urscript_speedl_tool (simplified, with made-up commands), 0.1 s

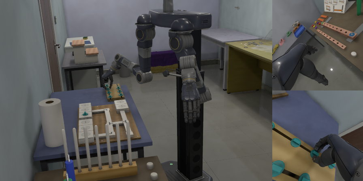R -256 726 2224, 1 100 0, -98 1 -18, 18, tips 15 30 124, 24 64 126, 6 63 126, -10 40 66, -21 39 59. L 193 556 1251, 0 100 0, 8 0 100, 96, tips 15 12 123, 21 -106 124, 4 -106 125, -13 -107 122, -28 -104 102. Base. Camera 772, -2 33 95, 100 6 0

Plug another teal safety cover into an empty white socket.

right: speedl(in_tool([0.000, 0.000, 0.000, 0.00, 0.00, 0.00]), a=5)
right: rq_move(207)
right: set_thumb([0.000, 0.000, 0.000])
right: set_index([0.000, 0.000, 0.000])
right: set_middle([0.000, 0.000, 0.000])
right: set_ring([0.000, 0.000, 0.000])
right: set_little([0.000, 0.000, 0.000])
left: speedl(in_tool([0.000, 0.000, 0.000, 0.00, 0.00, 0.00]), a=5)
left: rq_move(0)
left: set_thumb([0.000, 0.000, 0.000])
left: set_index([0.000, 0.000, 0.000])
left: set_middle([0.000, 0.000, 0.000])
left: set_ring([0.000, 0.000, 0.000])
left: set_little([0.000, 0.000, 0.000])
set_base([0.000, 0.000, 0.00])
